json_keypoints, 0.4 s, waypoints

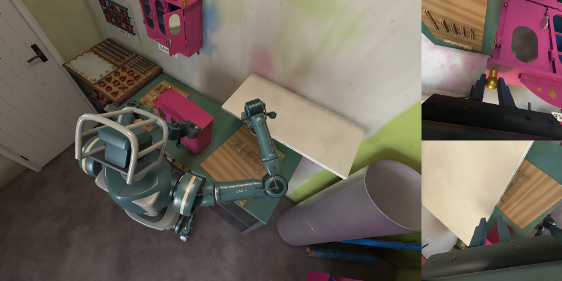R 473 -338 466, 42 0 -91, -82 -44 -37, 22. L 418 -76 333, 72 -26 -64, 33 95 -1, 25. Base. Camera -138 -344 1234, 48 16 -86, 36 -93 3
{"right": {"points": [423.5, -339.0, 574.9, 490.6, -329.1, 473.7, 456.1, -347.8, 457.9]}, "left": {"points": [331.1, -45.1, 409.8, 425.4, -54.3, 332.7, 410.5, -97.2, 333.0]}, "base": [0.0, 0.0, 0.000]}

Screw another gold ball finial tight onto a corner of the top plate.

{"right": {"points": [423.4, -339.0, 575.0, 490.5, -329.1, 473.7, 456.1, -347.8, 457.9]}, "left": {"points": [330.3, -45.5, 407.8, 423.9, -56.3, 330.6, 410.2, -96.0, 331.0]}, "base": [-0.1, -0.1, 0.000]}
